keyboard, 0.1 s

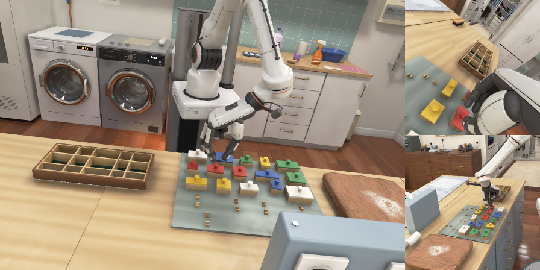R 115 488 774, 0 100 0, -100 0 0, 17, tips 21 47 177, 34 85 178, 9 85 178, -14 57 94, -30 56 85. Base. Camera 579, 6 48 88, 99 -12 0

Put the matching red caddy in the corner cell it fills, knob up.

-
